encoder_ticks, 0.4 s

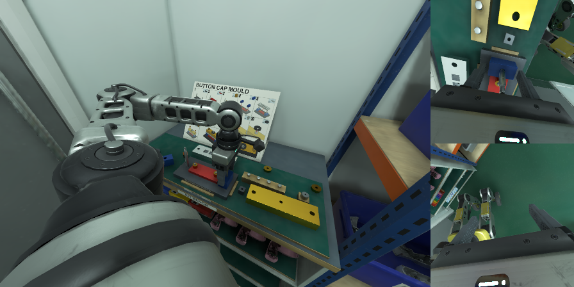R joints 150 89 -106 143 -52 114 -118, 200 -299 1053, 0 0 -100, 0 -100 0, 110. L joints 77 90 -80 133 88 -88 -17, 293 337 893, 0 0 -100, -87 -50 0, 67. Torso joints 361. Base. Head 58 35. Camera 87 75 1251, 43 69 -58, 85 -53 0
3759,3065,842,3676,1461,3349,708,110,2922,3073,1138,3564,3047,1052,1856,67,361,0,0,2048,2709,2449

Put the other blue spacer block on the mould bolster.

3759,3066,842,3678,1460,3349,708,110,2993,3214,1093,3570,3078,1045,1629,67,362,0,0,2048,2707,2449
